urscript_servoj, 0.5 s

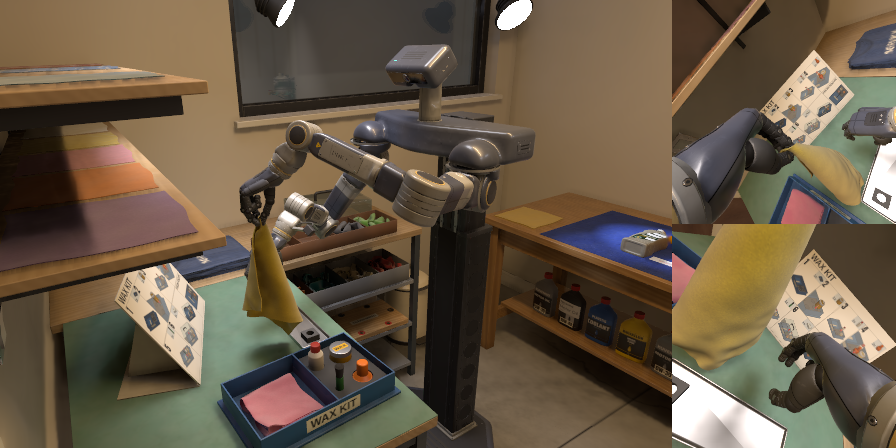R joints 51 38 -76 113 16 -81 35, 497 -152 947, 10 1 -99, 99 6 10, 44, tips 15 17 124, 23 77 125, 7 76 125, -10 40 66, -21 39 59. L joints 20 103 -72 80 82 -73 27, 552 -23 1189, 4 -3 -100, -80 59 -5, 0, tips 15 -39 125, 24 -49 125, 6 -49 125, -10 -43 56, -22 -42 51. Torso joints 616. Base. Camera 955 988 1576, -49 -80 -35, -85 53 -3
servoj([0.8985, 0.6650, -1.3315, 1.9719, 0.2794, -1.4211, 0.6157]) # right
rq_move(137) # right
set_thumb([0.015, 0.017, 0.124]) # right
set_index([0.023, 0.077, 0.125]) # right
set_middle([0.007, 0.076, 0.125]) # right
set_ring([-0.010, 0.040, 0.066]) # right
set_little([-0.021, 0.039, 0.059]) # right
servoj([0.3481, 1.7899, -1.2611, 1.3981, 1.4305, -1.2761, 0.4699]) # left
rq_move(255) # left
set_thumb([0.015, -0.039, 0.125]) # left
set_index([0.024, -0.049, 0.125]) # left
set_middle([0.006, -0.049, 0.125]) # left
set_ring([-0.010, -0.043, 0.056]) # left
set_little([-0.022, -0.042, 0.051]) # left
set_torso([0.616])
set_base([0.000, 0.000, 0.0000])

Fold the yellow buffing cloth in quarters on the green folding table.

servoj([0.9188, 0.6765, -1.2925, 1.9632, 0.3640, -1.4051, 0.5828]) # right
rq_move(154) # right
set_thumb([0.015, 0.020, 0.124]) # right
set_index([0.023, 0.074, 0.125]) # right
set_middle([0.007, 0.074, 0.125]) # right
set_ring([-0.010, 0.041, 0.066]) # right
servoj([0.3895, 1.7632, -1.2336, 1.4259, 1.4823, -1.2184, 0.2830]) # left
set_thumb([0.017, -0.056, 0.118]) # left
set_index([0.021, -0.040, 0.121]) # left
set_middle([0.006, -0.042, 0.121]) # left
set_little([-0.021, -0.042, 0.051]) # left
set_base([0.000, 0.000, 0.0002])
